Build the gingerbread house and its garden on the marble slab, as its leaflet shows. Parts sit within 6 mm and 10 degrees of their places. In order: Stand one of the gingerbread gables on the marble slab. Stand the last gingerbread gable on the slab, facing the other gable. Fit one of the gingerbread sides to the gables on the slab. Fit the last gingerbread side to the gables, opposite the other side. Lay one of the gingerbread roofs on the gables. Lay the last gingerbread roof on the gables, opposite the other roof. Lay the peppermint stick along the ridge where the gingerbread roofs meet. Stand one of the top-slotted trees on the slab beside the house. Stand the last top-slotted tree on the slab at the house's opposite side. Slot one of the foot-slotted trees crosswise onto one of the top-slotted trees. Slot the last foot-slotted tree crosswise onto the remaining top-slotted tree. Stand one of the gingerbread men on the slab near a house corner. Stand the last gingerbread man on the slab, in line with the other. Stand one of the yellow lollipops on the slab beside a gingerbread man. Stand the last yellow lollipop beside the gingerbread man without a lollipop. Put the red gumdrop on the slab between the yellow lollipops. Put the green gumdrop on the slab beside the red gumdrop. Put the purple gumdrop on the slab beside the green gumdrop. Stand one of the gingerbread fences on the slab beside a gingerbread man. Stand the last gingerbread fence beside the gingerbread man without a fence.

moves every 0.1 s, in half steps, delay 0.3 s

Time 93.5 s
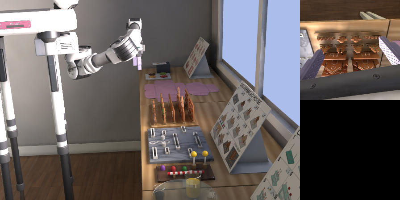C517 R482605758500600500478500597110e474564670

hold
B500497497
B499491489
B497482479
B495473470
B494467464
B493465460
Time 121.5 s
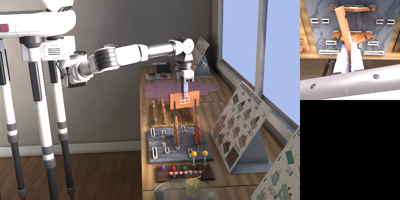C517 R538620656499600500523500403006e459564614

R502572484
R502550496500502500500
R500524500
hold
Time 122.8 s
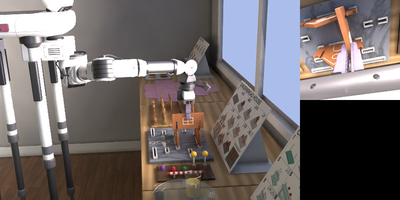C517 R540641643499600500503500400006e457573609

R500548500
R500540500
R500528500
R502516498
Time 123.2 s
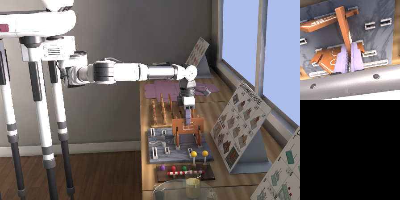C517 R540647643499600500503500400006e457575609

R504506500
R506500499
R508502499
R508502499
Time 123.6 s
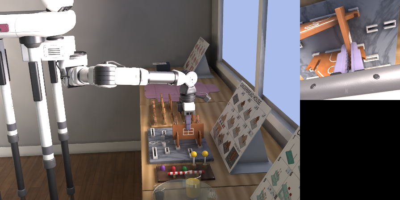C517 R540653643499600500503500400006e458579608

R506502499
hold
R500504500
R498508500
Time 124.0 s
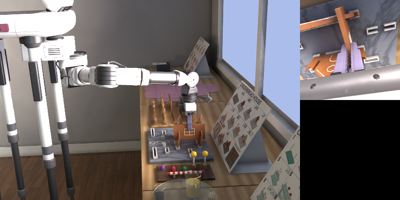C517 R541653643499600500503500400006e459579609

R494510499
R494510499
hold
R498502500
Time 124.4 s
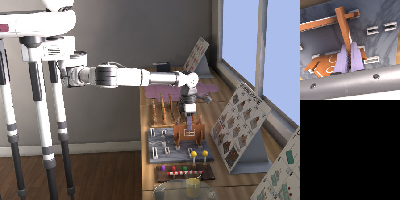C517 R541654643499600500503500400006e459579609

hold
hold
hold
hold
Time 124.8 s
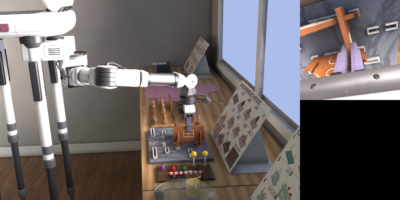C517 R540655643499600500503500400006e458580608

R500514500498502500500
R498526498
R498530498
R500524498500500500516
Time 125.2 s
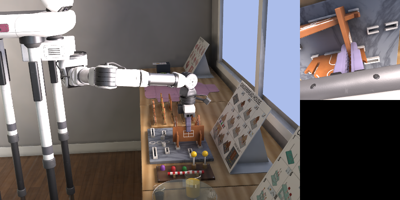C517 R540655643499600500503500400006e458580608

R500514498
hold
R500502500
hold
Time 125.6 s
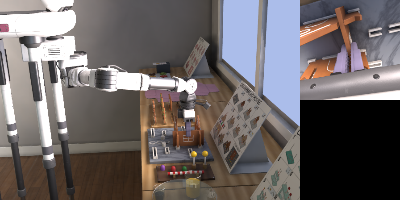C517 R540661643499600499502499400006e459582608

hold
hold
hold
hold
R500480500
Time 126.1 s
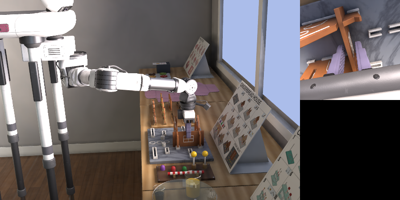C517 R540661643499600499502499400022e459583608

R500458500
R498432504500498500500
R498420516500496500503
R495440551500486500500
R491472585500474502500
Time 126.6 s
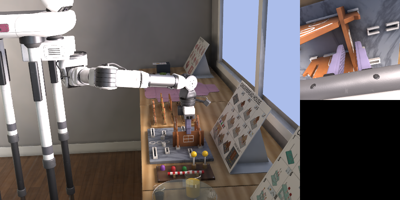C517 R540655643499600499502499400022e459581608

R491494604500468502500
R491500608500466500500
R491502608500466500500
R489502606500464500500
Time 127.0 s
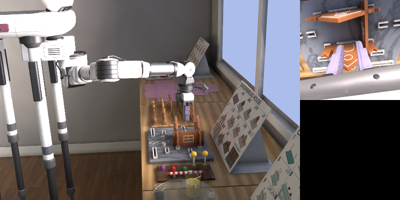C517 R539645656499600499516499401025e460574611

R489502606502464500500
R489502608502464500500
R491502608500464502500
R491502608500464500500
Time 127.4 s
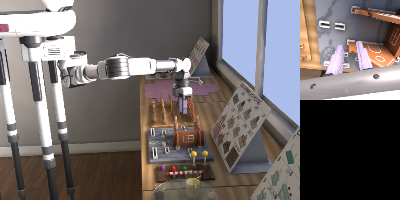C517 R537645679500600498541499409025e469574618

R489502606502464500500
R489502606502464500500
R491502606500464500500
R491502606500464500500
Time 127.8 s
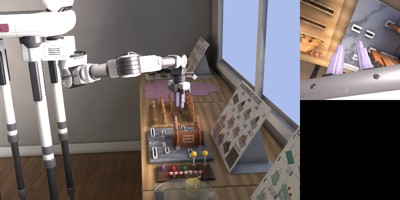C517 R535645702500600499564499423025e480574629

R489502606500464500500
R489500606502464500500
R491500606502464500500
R491502608500464500500
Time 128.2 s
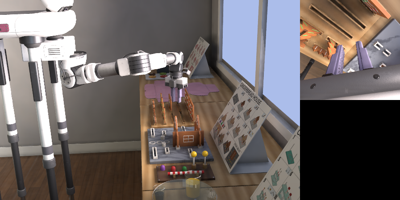C517 R532646725499600499582500443025e490576644

R489502608500464500500
R489502606502464500500
R491500606502466500500
R491502606502468498500
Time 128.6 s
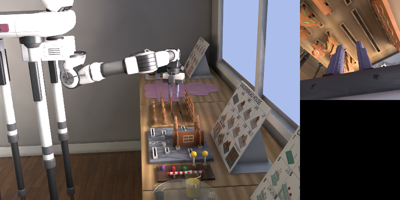C517 R530646748499600499595500468025e497578662

R491510600502470498500
R491518585500474500500
R496528553500484500500
R499532524502492500500
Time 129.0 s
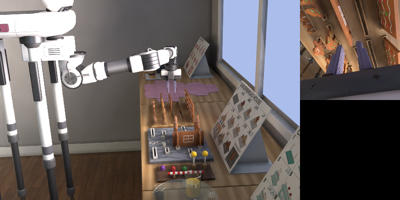C517 R528647771500600499600500492025e500581683

R501520506
hold
hold
hold
